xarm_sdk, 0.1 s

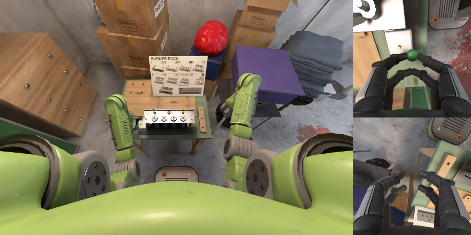R 483 -328 146, 0 0 -100, -34 94 0, 26, tips 18 -21 147, 18 21 147, -18 21 146, -18 -21 146. L 407 280 91, 0 -1 -100, -100 10 0, 17, tips 19 16 146, 18 -17 146, -18 -5 141, -18 5 142. Base. Head 0 62. Camera 97 0 796, 47 0 -88, 0 -100 0
right.set_servo_cartesian([482.6, -327.9, 146.3, -179.9, 0.0, -160.1])
right.set_gripper_position(175)
right.move_thumb(18.0, -21.0, 146.9)
right.move_index(18.4, 21.0, 146.5)
right.move_middle(-18.4, 21.0, 146.4)
right.move_ring(-18.4, -20.6, 146.4)
left.set_servo_cartesian([407.4, 279.6, 91.2, -180.0, -0.3, -95.5])
left.set_gripper_position(113)
left.move_thumb(18.9, 16.2, 145.7)
left.move_index(18.4, -16.6, 146.0)
left.move_middle(-18.4, -4.9, 141.4)
left.move_ring(-18.4, 5.0, 141.6)
base.move(0.0, 0.0, 0.0)
head.move(-0.1, 62.0)

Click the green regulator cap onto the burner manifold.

right.set_servo_cartesian([482.8, -327.8, 146.2, -179.9, 0.0, -160.1])
right.set_gripper_position(179)
right.move_thumb(18.0, -21.6, 146.5)
right.move_index(18.4, 20.3, 146.7)
right.move_middle(-18.4, 21.1, 146.4)
right.move_ring(-18.4, -19.9, 146.3)
left.set_servo_cartesian([411.5, 277.0, 91.3, -180.0, -0.3, -95.5])
left.set_gripper_position(15)
left.move_thumb(18.8, -10.9, 131.9)
left.move_index(18.4, 20.9, 124.7)
left.move_middle(-18.4, 18.8, 126.9)
left.move_ring(-18.4, -18.8, 127.1)
base.move(-0.2, -0.1, 0.0)
